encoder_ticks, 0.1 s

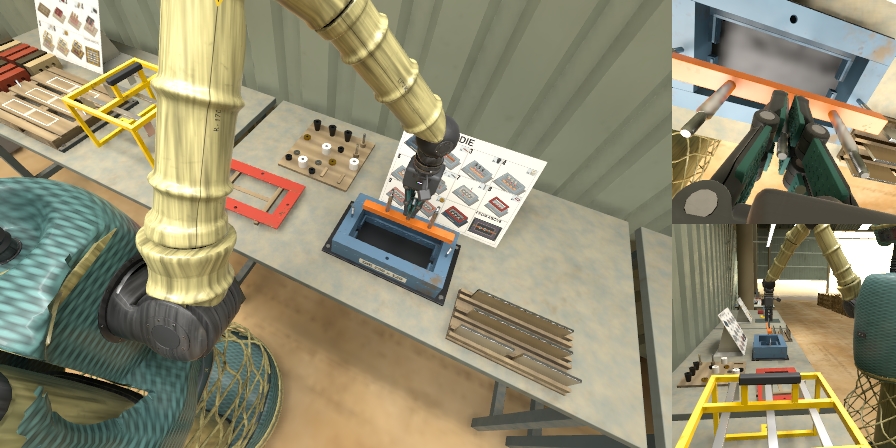R joints 150 0 -48 120 31 -42 -55, 496 -585 225, -1 -3 -100, -22 -97 4, 6. Torso joints 650. Base. Camera -53 -472 863, 57 9 -82, 23 -97 5
3750,2053,1498,3411,2401,1572,1422,6,650,0,0,2048

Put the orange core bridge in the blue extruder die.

3751,2043,1503,3421,2405,1575,1417,0,651,0,0,2048
